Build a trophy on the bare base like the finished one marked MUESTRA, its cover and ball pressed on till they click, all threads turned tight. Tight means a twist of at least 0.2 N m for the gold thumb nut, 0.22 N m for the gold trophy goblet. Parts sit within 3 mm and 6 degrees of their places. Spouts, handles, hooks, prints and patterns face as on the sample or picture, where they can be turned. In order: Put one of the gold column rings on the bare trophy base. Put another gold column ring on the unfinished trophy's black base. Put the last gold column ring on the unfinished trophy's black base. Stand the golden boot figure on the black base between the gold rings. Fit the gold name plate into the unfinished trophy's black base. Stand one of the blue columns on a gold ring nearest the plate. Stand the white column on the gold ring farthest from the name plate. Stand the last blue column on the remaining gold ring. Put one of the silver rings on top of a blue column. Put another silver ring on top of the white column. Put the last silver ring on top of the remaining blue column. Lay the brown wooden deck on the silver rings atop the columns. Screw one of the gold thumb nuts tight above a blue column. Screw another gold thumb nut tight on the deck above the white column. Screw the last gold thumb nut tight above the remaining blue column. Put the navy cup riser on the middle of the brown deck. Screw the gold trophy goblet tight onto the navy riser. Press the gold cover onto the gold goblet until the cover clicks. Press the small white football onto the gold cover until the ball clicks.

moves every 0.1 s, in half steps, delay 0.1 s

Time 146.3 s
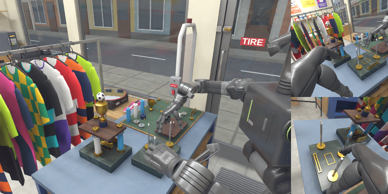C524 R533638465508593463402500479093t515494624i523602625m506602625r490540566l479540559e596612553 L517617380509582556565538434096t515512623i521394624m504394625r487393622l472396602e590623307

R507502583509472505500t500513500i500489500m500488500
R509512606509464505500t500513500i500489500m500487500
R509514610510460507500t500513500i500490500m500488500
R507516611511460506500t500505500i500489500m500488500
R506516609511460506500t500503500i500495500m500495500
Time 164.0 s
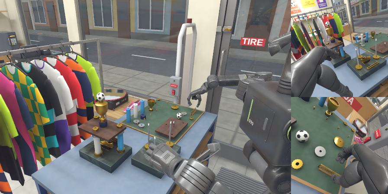C524 R591658570500600500419500559034t515523625i524571626m507571625r490540566l479539560e687599541 L518617380509582556565538434096t515512623i521394624m504394625r487393622l472396602e590623307

R500544500t500505500i500494500m500495500
R499540498t500503499i500498499m500498499e497522499
R499532498t500510497i500495498m499495498r500500498l500501498e499520498
R499518498t500503500i500498500m500498500r500501500l501500500
Rt500508498i500495499m500496499r500500499l501500499
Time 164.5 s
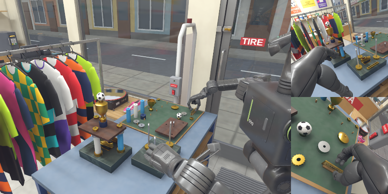C524 R591667570500600500419500559018t516532623i524564624m506565624r490540565l479539559e686603541 L518617380509582556565538434096t515512623i521394624m504394625r487393622l472396602e590623307

R497498499t501513496i499493499m500493498r500500497l501500497
Rt499496501i500502501m500501501r500500501l500500501
Rl500500502
Rt499490503r500500502l500500502
Rt500502501i500496500m500496500
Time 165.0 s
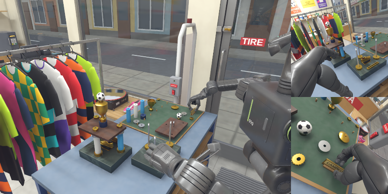C524 R591667570500600500419500559021t515530624i524565625m506565625r490540566l479539559e686603541 L518617380509582556565538434096t515512623i521394624m504394625r487393622l472396602e590623307

Rt500505500m500495500
Rt500506500i500495500m500495500
Rt500505500i500495500m500495500
Rt500504500i500495500m500495500
Rt500504500i500495500m500495500
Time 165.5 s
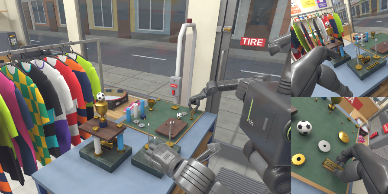C524 R591667570500600500419500559005t515537624i524557626m506557625r490540566l479539559e686603541 L518617380509582556565538434096t515512623i521394624m504394625r487393622l472396602e590623307

Rt500505500i500495500m500495500
Rt500501500i500496500m500497500
Rt502518492i498492496m499492495r500500499l500500499
Rt505536480i496484491m498484489r500500497l500500497
Rt508546468i495478487m498479485l501500497
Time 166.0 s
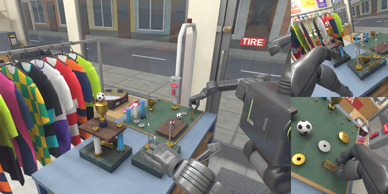C524 R591667570500600500419500559000t515540624i524553625m507554625r490540564l479539558e686603541 L518617380509582556565538434096t515512623i521394624m504394625r487393622l472396602e590623307

Rt507544471r500500497
R497488499i494477488m497478486r500500497l501501498
R497472499i495476487l500500498
R489454490r500500497l500500498
R470442472501500502500l500500498
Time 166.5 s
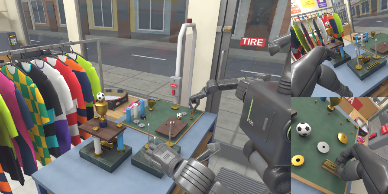C524 R590663570500600500419500559000t515541623i524553625m506554625r490540560l479539554e686601542 L518617380509582556565538434096t515512623i521394624m504394625r487393622l472396602e590623307

R445442453502498504500r500501497l500501498
R423450439503498505500e450514539
R413458430503500505500
R408462426503500505500r499501499l500501499
R410462425503500505500
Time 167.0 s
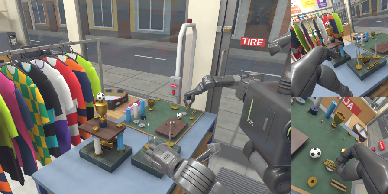C524 R573651556496600502419496558000t515541623i524553625m506554625r490541557l479541552e674602551 L518617380509582556565538434096t515512623i521394624m504394625r487393622l472396602e590623307

R410462425503500505500
R410462425503500505500t508543471m498477485r500501499l500501499
R411462427503500505500
R412462424503498505500
R414462423503498505500
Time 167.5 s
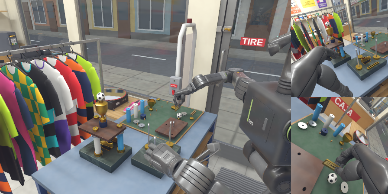C524 R552643538491600504419491558000t515541623i524553625m506554625r490542556l478542551e644597562 L518617380509582556565538434096t515512623i521394624m504394625r487393622l472396602e590623307

R418460419503500505500
R426460415501500506500
R431458408502500508500
R440456404503500507500e371458474
R449456400503500507500
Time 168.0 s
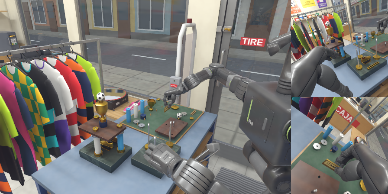C524 R534633517486599505419486557000t515541623i524553625m506554625r490542556l478542551e611589561 L517617380509582556565538434096t515512623i521394624m504394625r487393622l472396602e590623307

R459454398503500507500
R470454393503498507500
R479454388503498507500
R488454389503500507500e398452426
R499456388503500505500e407446418
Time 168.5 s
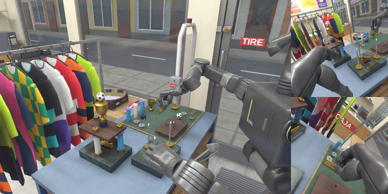C524 R526623492480598508420479557000t515541623i524553625m506554625r490542556l478542551e584579547 L517617380509582556565538434096t515512623i521394624m504394625r487393622l472396602e589623307

R506454385501498506500e420428407
R512456387501498506500e437414401
R514458388503500507500e452394386
R517464389503500507500e467390376
R516476391503500505500e474410373
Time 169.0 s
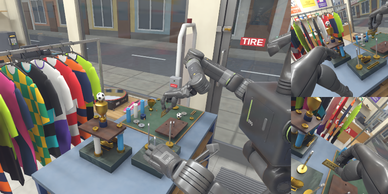C524 R528613464475596511421473556000t515541623i524553625m506554625r490542556l478542551e569557521 L517617380509582556565538434096t515512623i521394624m504394625r487393622l472396602e590623307

R515496394503500505500e468450378
R514526406503500505500e460492389
R511556424e457522403
R509578447499498503500e460538424
R505590469499498503500e464548442
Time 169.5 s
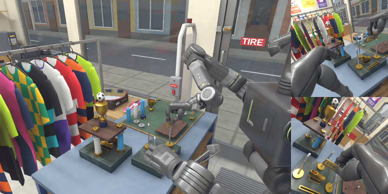C524 R530621442472595512422470555000t515541623i524553625m506554625r490542556l478542551e560554496 L517617380509582556565538434096t515512623i521394624m504394625r487393622l472396602e590623307

R504594485
R503594497
R503592501
R503592503e477558475
R503582503e483550473
